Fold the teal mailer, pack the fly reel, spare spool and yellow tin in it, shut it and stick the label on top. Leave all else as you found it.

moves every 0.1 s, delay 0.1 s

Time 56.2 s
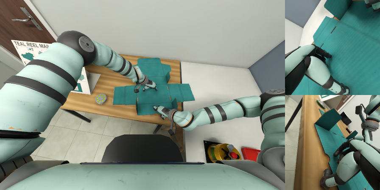C560 R524646300486598515434479572024t514514590i513565591m505537562e611573282 L514643341499600510400499495056t511507603i513413605m505463562e455543311 E500553

R499500512 Li503497498
R500499508 Li503497498
R500494506t495502500 Li504496498
R500487507e500489504 Li504496498
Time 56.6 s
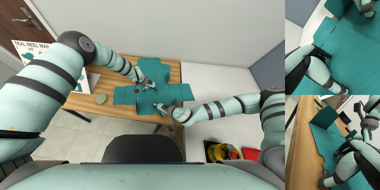C560 R524645304486598514434480572027t518511591i513565591m505537562e611571284 L514643341499600510400499495056t511507603i512413604m505463562e454543312 E500553

R499482510t493504499e500483507 Li504496498
R499479513t492505498 Li504496498
R499479517t491506497 Li504496498
R498480520t490508497 Li504495498
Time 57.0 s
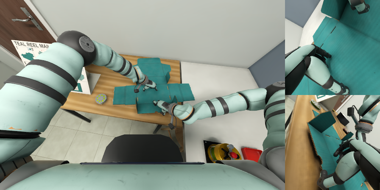C560 R524639306486598515434480573029t519509592i513565591m505537562e611566286 L514643341498600510400499495056t511507603i512413604m505463562e455543312 E500553

R498487517t490508496 Li504496498
Rt490509496 Li504496498
Li505496498
Rt492507497 Li505496498
